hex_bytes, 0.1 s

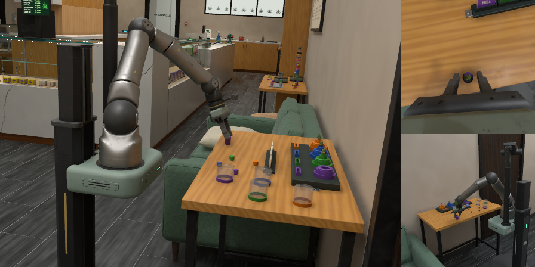R 142 447 1749, 40 91 -13, -31 0 -95, 42. Base. Camera 488, 1 25 97, 100 -6 0

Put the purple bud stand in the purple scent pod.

8007FF8007F480081AD03800800800
